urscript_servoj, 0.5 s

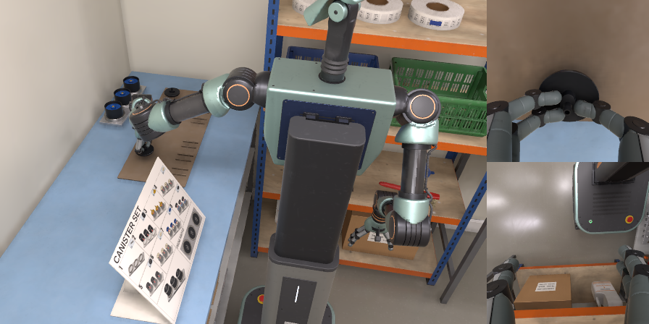R joints -42 5 105 4 -63 -89, 149 -259 735, 1 0 -100, 0 100 0, 126, tips 0 -75 146, 12 74 147, -12 74 147. L joints -11 61 68 61 -65 -21, 344 674 881, 5 11 -99, -100 6 -4, 12, tips 0 16 129, 12 -15 130, -12 -11 131. Torso joints 845. Base. Camera -997 76 2070, 75 10 -66, 17 -99 3
servoj([-0.7326, 0.0880, 1.8405, 0.0766, -1.1012, -1.5456]) # right
rq_move(0) # right
set_thumb([0.000, -0.075, 0.146]) # right
set_index([0.012, 0.074, 0.147]) # right
set_middle([-0.012, 0.074, 0.147]) # right
servoj([-0.1932, 1.0696, 1.1862, 1.0714, -1.1268, -0.3750]) # left
rq_move(232) # left
set_thumb([0.000, 0.016, 0.129]) # left
set_index([0.012, -0.015, 0.130]) # left
set_middle([-0.012, -0.011, 0.131]) # left
set_torso([0.845])
set_base([0.000, 0.000, 0.0000])

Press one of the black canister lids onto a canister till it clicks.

servoj([-0.1201, 1.2356, 1.1572, 1.2192, -1.2429, -0.4203]) # left
rq_move(255) # left
set_thumb([0.000, 0.012, 0.127]) # left
set_index([0.012, -0.012, 0.129]) # left
set_middle([-0.012, -0.008, 0.130]) # left
set_base([0.000, 0.000, 0.0001])
